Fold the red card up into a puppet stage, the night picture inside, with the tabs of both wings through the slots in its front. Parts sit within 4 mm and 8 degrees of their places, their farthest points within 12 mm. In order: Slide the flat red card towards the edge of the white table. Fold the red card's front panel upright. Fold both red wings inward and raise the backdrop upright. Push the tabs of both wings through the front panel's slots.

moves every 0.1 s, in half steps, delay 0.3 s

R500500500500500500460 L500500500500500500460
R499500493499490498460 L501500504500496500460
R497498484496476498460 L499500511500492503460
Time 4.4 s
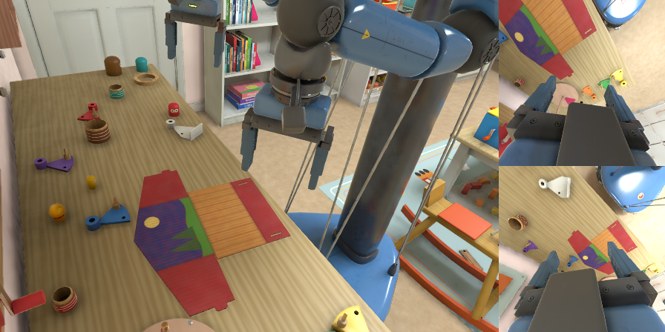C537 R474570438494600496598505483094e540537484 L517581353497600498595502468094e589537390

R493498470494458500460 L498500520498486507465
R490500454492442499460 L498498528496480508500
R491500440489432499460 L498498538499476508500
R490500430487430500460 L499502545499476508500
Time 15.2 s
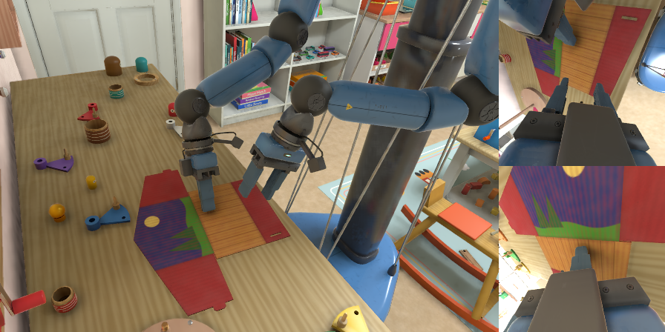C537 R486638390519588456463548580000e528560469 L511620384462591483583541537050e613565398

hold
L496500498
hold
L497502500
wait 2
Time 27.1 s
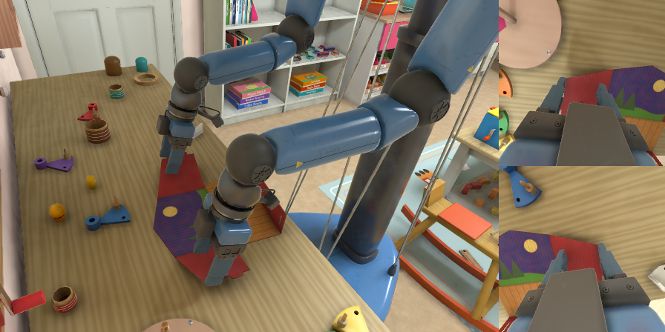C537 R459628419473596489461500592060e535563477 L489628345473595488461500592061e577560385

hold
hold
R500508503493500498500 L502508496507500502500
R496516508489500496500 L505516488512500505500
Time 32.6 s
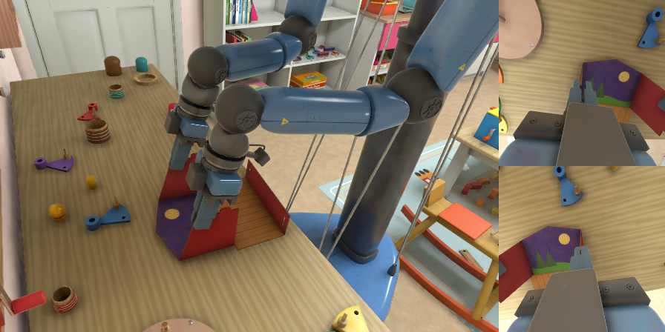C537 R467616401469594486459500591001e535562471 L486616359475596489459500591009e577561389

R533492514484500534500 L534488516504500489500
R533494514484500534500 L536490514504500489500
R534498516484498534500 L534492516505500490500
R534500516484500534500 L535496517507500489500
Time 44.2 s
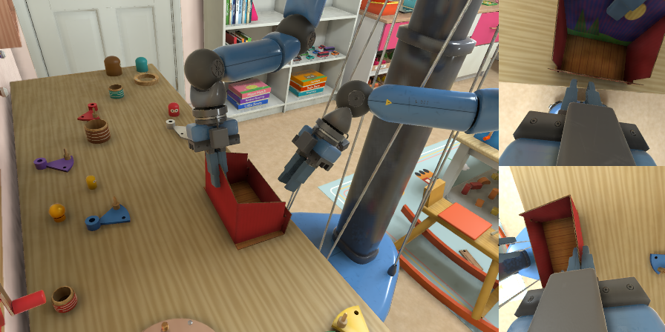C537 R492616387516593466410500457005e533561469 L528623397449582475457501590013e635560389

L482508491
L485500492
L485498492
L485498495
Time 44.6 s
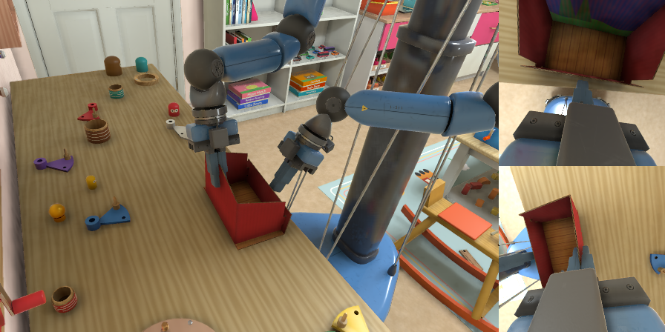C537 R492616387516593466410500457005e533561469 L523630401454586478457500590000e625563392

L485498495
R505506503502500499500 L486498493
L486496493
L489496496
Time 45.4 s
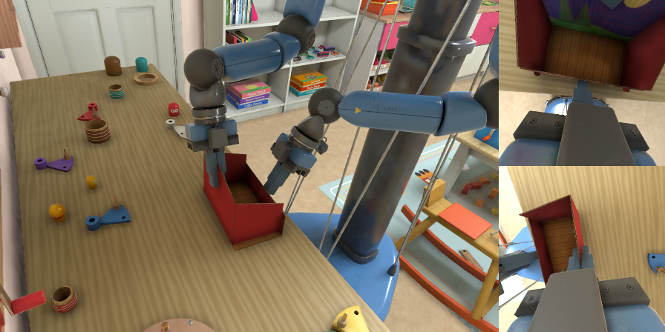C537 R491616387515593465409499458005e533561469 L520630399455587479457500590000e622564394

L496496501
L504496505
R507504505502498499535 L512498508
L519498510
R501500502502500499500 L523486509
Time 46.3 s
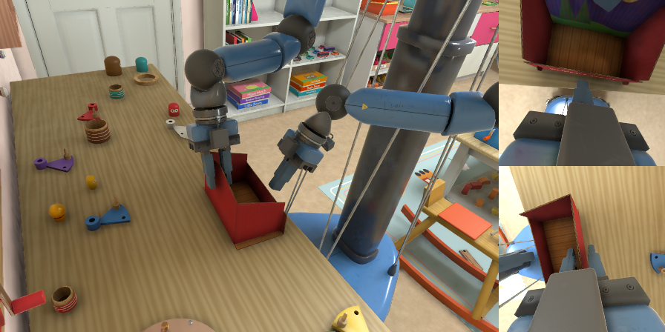C537 R492616388516593466409500457033e533561470 L524627401454586479458500591000e626563392

R493462514496500508500 L549432440497500505540
R491436526495500512500 L542446438497498505540
R490416540492500515500 L531460450498498504540
R500420558491500518520 L518476469497500503534
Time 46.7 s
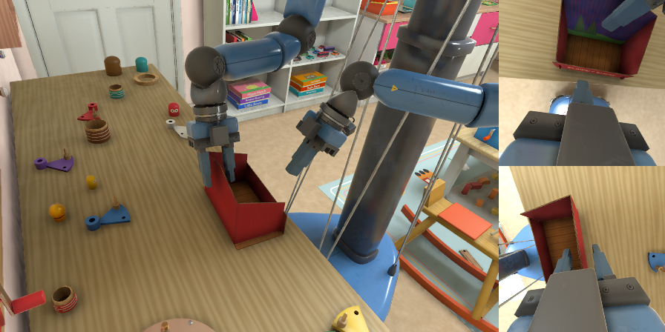C537 R492614388514593465410498457040e534561470 L532612395451584478458500591005e636559389

R519440578491500518500 L507490486
R529460580493500516500
R526476562495500515500
R518488537496500511500
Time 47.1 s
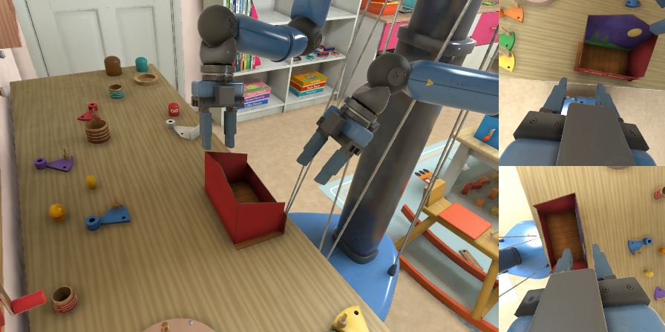C537 R491598399503592460411484458040e539564478 L538604386449583476458500591060e647555395

R507496515
hold
hold
hold
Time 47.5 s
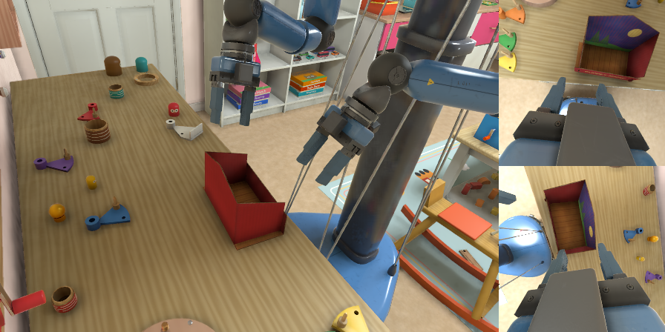C537 R496593411494590456413474459060e551565491 L538604386449583476458500591060e648555395

R501500502
hold
hold
hold
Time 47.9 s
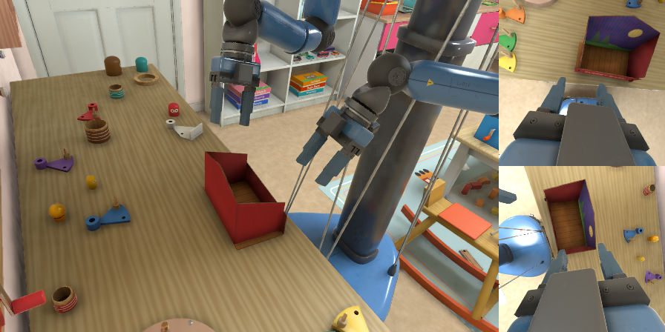C537 R496593410494590456412474459060e551565492 L538604386449583476458500591060e648555395

hold
hold
hold
hold
hold
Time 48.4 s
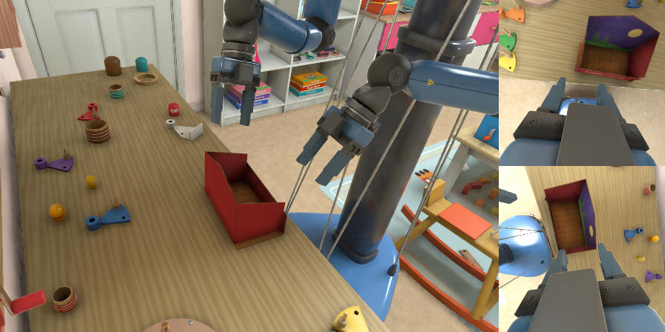C537 R496593411494590456412474459060e551565492 L538604386449583476457500591060e648555395

hold
hold
hold
hold
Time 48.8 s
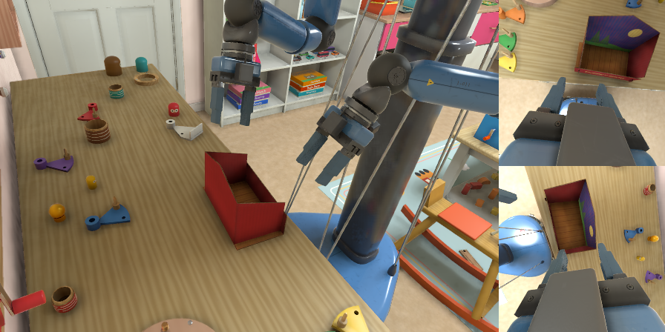C537 R496593411494590456412474459060e551565492 L538604386449583476457500591060e648555395

hold
hold
hold
hold
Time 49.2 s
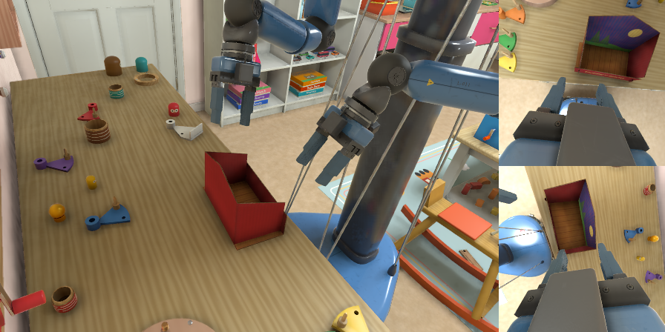C537 R496593411494590456412474459060e551565492 L538604386449583476457500591060e648555395

done
